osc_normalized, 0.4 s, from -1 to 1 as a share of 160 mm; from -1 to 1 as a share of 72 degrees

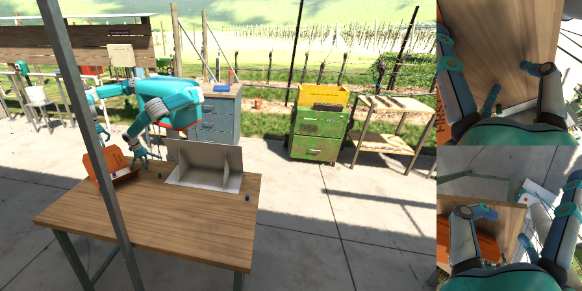R 427 -215 113, -1 11 -99, -95 32 4, 48, tips 0 -31 111, 96 0 108, 0 30 111, -96 0 108. L 347 109 22, -20 20 -96, -71 -70 0, 50, tips 0 32 123, 98 0 107, 0 -31 123, -96 0 109. Base. Camera 1036 1110 762, -73 -49 -48, -56 83 -1

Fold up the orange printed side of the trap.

[0.132, -0.046, 0.086, 0.278, 0.050, -0.382, 0.22, 0.000, 0.000, 0.000, 0.000, 0.000, 0.000, 0.000, 0.000, 0.000, 0.000, 0.000, 0.000, 0.000, 0.000, 0.000, 0.000, 0.000, 0.000, 0.21, 0.000, 0.000, 0.000, -0.012, 0.000, 0.004, 0.000, 0.000, 0.000, 0.000, 0.000, 0.000, 0.000, 0.000, 0.000]
